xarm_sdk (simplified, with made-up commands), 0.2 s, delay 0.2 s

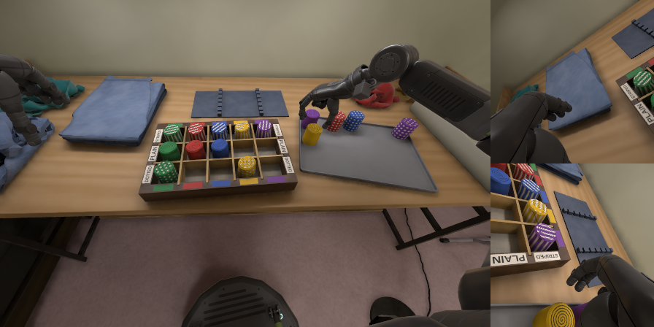R 557 -328 104, 0 0 -100, 77 64 0, 57, tips 15 11 124, 24 83 125, 7 83 125, -10 41 66, -21 39 60. L 496 284 236, 0 0 -100, -100 0 0, 96, tips 15 12 123, 21 -106 124, 4 -106 125, -13 -107 122, -28 -104 102. Base. Head -11 43. Camera 155 -17 466, 59 -14 -79, -19 -98 3
right.set_servo_cartesian([557.5, -328.0, 103.7, -179.9, 0.1, 129.7])
right.set_gripper_position(507)
right.move_thumb(14.6, 10.6, 124.5)
right.move_index(24.0, 83.0, 125.0)
right.move_middle(6.8, 82.9, 125.0)
right.move_ring(-9.7, 40.7, 65.9)
right.move_little(-21.0, 39.0, 59.5)
left.set_servo_cartesian([496.5, 283.6, 236.5, 179.8, 0.0, -90.0])
left.set_gripper_position(850)
left.move_thumb(15.1, 12.0, 123.1)
left.move_index(21.1, -105.7, 124.2)
left.move_middle(4.0, -106.2, 125.3)
left.move_ring(-12.5, -106.9, 121.5)
left.move_little(-28.1, -104.4, 102.2)
base.move(0.0, 0.0, 0.0)
head.move(-11.3, 43.1)

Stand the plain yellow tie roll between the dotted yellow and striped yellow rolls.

right.set_servo_cartesian([559.4, -344.0, 95.1, -179.8, 0.3, 129.7])
right.move_thumb(14.7, 11.5, 124.5)
right.move_index(24.0, 83.7, 125.0)
right.move_middle(6.8, 83.0, 125.0)
right.move_ring(-9.8, 40.7, 65.2)
right.move_little(-20.7, 39.1, 59.6)
left.set_servo_cartesian([496.5, 283.7, 237.1, 179.9, -0.1, -90.0])
base.move(0.1, -0.2, 0.0)
